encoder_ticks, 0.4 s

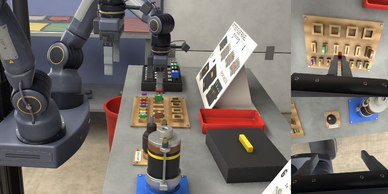R joints -8 -8 -6 89 -21 99 -1, 325 -330 291, 0 0 -100, 0 -100 0, 110. L joints -21 31 9 96 -24 66 44, 437 52 98, 0 0 -100, 5 -100 0, 8. Torso joints 452. Base. Camera 477 -1353 596, -6 93 -36, 100 7 2
1959,1962,1982,3056,1808,3176,2034,110,1810,2398,2152,3135,1774,2800,2552,8,452,0,0,2048

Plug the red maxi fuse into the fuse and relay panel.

1959,1962,1983,3055,1808,3176,2034,110,1921,2296,2124,3181,1781,2810,2405,0,452,0,0,2048
